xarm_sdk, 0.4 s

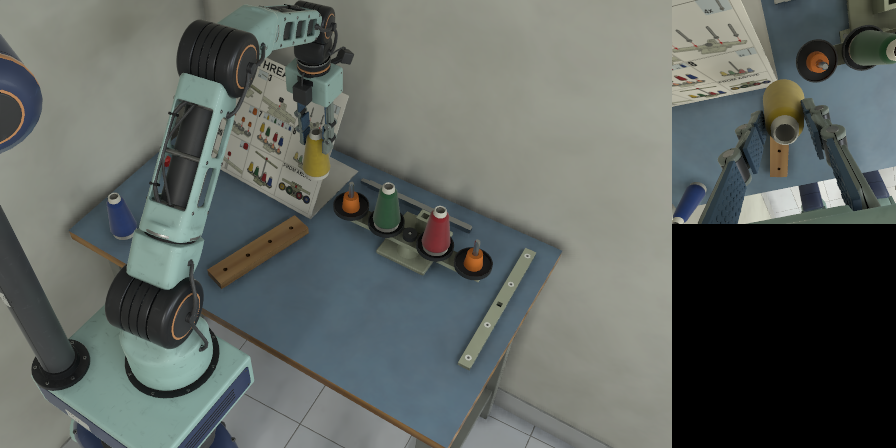R 586 108 1012, 0 0 -100, 2 -100 0, 42. Base. Camera -353 -582 2083, 54 37 -75, 56 -83 -1
arm.set_servo_cartesian([586.0, 108.1, 1012.5, -179.7, -0.2, 1.2])
arm.set_gripper_position(260)
base.move(0.0, 0.0, 0.0)

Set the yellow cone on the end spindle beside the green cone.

arm.set_servo_cartesian([610.1, 37.2, 1007.9, -180.0, -0.2, 1.1])
arm.set_gripper_position(227)
base.move(0.1, 0.0, 0.0)
